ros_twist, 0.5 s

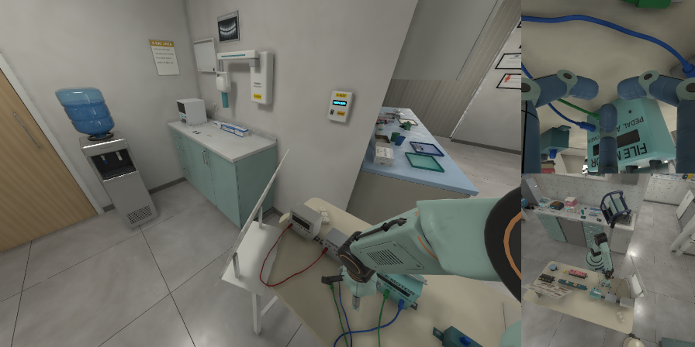R 363 -71 913, 13 -30 -94, 89 -39 25, 21, tips 0 -19 133, 16 9 133, -16 9 133. Base. Camera 63 217 1521, 85 7 -52, 8 -100 0

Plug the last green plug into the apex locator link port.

twist: {linear: {x: 0.013, y: 0.082, z: -0.019}, angular: {x: 0.31, y: -0.20, z: 0.49}}
gripper: {position: 0.021}
thumb: {thumb_x: 0.000, thumb_y: 0.000, thumb_z: 0.000}
index: {index_x: 0.000, index_y: 0.000, index_z: 0.000}
middle: {middle_x: 0.000, middle_y: 0.000, middle_z: 0.000}
cmd_vel: {linear: {x: 0.000, y: 0.000}, angular: {z: 0.000}}
